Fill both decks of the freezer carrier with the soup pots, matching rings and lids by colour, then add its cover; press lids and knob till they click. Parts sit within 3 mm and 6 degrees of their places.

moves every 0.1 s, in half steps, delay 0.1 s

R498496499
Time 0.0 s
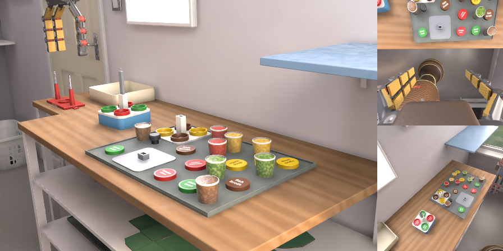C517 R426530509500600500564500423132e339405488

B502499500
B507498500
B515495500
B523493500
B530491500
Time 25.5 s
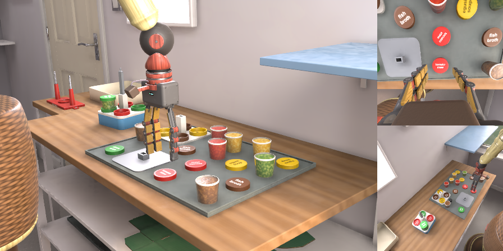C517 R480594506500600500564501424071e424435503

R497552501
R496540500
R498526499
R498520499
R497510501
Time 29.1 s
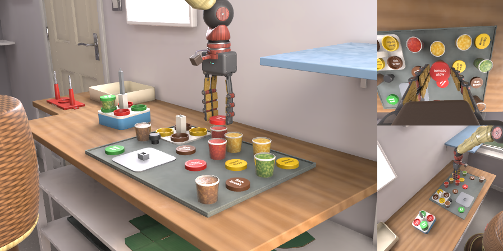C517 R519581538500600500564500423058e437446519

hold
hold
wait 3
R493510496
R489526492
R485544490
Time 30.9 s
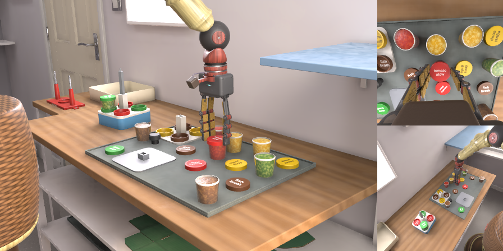C517 R516595536500600500564500423058e441453519

R497526501
R498530499
R496532498
hold
R496528498
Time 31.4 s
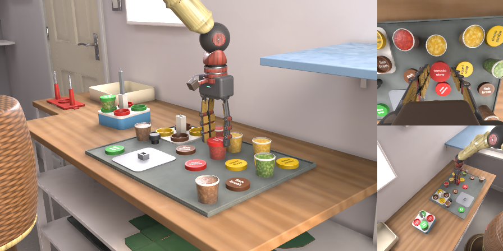C517 R516596536501600501564500423058e443455519

Re516514504
hold
hold
hold
R495502497
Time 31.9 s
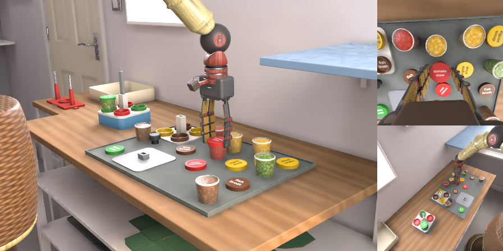C517 R517597537500600500564500423057e443455520

R494476499
R493436501
R492396507
R480382523
R469392544
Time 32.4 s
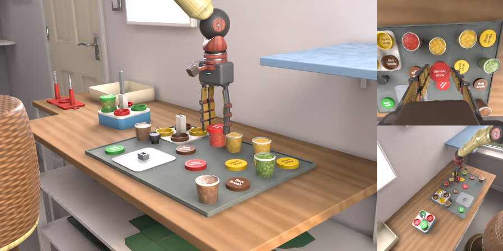C517 R516584537501600500564500423057e438447519

R457418570
R452444588
R445472600501498503500
R444486602
R440492601502498501500
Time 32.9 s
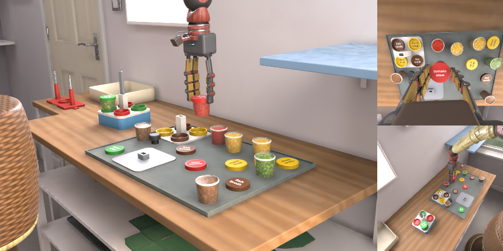C517 R505569557500600500565500424057e427436526

R440494601
R440494601500498500500
R441496602
R443496603502498501500
R443496603
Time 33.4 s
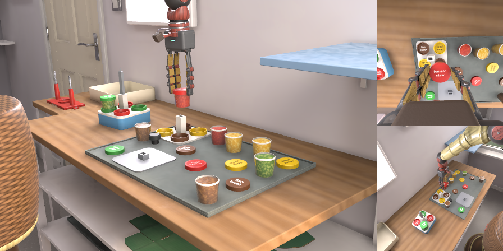C517 R491569583501600499565499424057e419435538

R442496601502498501500
R441496600
R442496601502498501500
R444494602
R445494600502498501500
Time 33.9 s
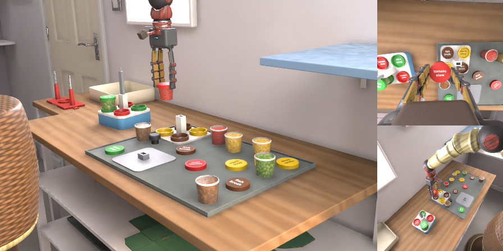C517 R477568610500600499567499425057e413437551

R443496599
R442494598502498501500
R440496597502498501500
R436494595503498499500
R430496589503498499500
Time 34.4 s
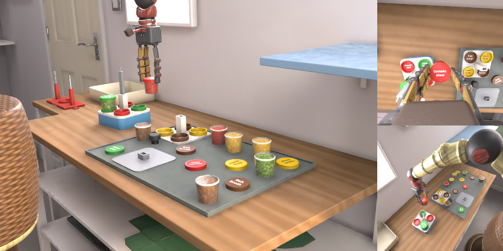C517 R463568633500600499568499426057e407442564

R422494583502498501500
R419494577502498501500
R421496564502498501500
R429496550
R448496533502498501500
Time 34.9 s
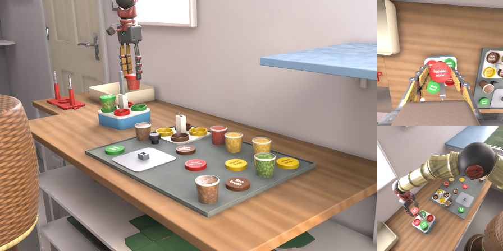C517 R443568656501600500569499427057e398446575

R464496519
R480496507
hold
hold
hold
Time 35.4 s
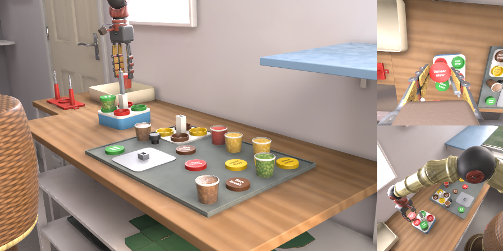C517 R436568660500600500569500428057e394446578

hold
hold
R501496494
hold
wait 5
R496514491
